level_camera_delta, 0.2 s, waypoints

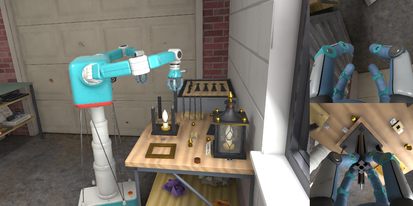R 105 381 1474, -1 100 -1, -21 -1 -98, 12, tips 0 -13 122, 13 0 122, 0 13 123, -13 0 122. L -134 424 1968, 0 100 1, -95 0 -32, 41, tips 0 27 123, 26 0 123, 0 -27 123, -27 0 123. Base. Camera 645, -2 30 95, 100 6 0

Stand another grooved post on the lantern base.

R500534500500500500488t499519488i475502482m495472481r530502477 L500500500t500500500i500500500m500500500r500500500 B500500500
